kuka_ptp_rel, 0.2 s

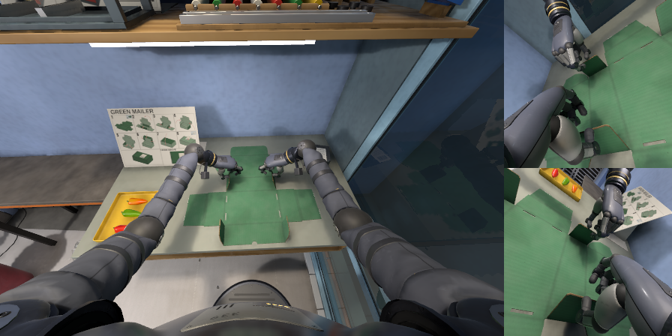R joints 41 9 -22 55 61 -75 -71, 612 -85 71, 3 11 -99, 20 97 11, 13, tips 18 29 105, 17 69 107, 6 44 74, -10 40 66, -21 39 60. L joints 37 12 -23 63 61 -72 -63, 604 93 70, 4 -11 -99, -30 95 -11, 13, tips 18 -29 104, 17 -69 108, 6 -44 74, -10 -40 66, -22 -39 60. Torso joints 796. Base. Head 0 50. Camera 126 0 704, 64 0 -77, 0 -100 0

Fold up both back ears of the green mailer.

R: PTP_REL {A1 -3.75, A2 -0.82, A3 1.76, A4 2.33, A5 -0.62, A6 5.70, A7 2.81}
R: GRIP(16.2)
R: SET_thumb({thumb_x -0.5, thumb_y -2.2, thumb_z 0.4})
L: PTP_REL {A1 -2.63, A2 0.38, A3 -1.63, A4 1.44, A5 0.76, A6 7.73, A7 4.62}
L: GRIP(16.1)
L: SET_thumb({thumb_x 0.2, thumb_y 2.7, thumb_z 1.8})
SET_torso({t1 0.8})
